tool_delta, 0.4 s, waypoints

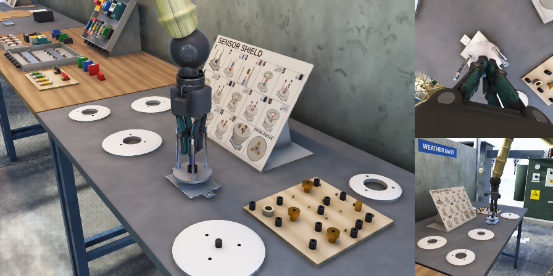R -36 448 893, 0 100 0, 87 0 -49, 7. Camera 555, 0 43 90, 100 0 0

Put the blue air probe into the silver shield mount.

R500500520500500500493
